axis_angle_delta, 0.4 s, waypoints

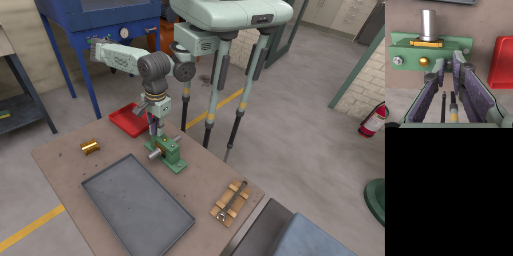R 497 319 110, 0 0 -100, 34 -94 0, 12. Base. Camera 688 808 620, -42 -60 -69, -86 50 8

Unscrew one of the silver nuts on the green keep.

position: 0.0 -0.1 0.1; rotation: 0.00 0.00 1.00 55.5; gripper: 0.9
base: -0.1 0.0 0.0
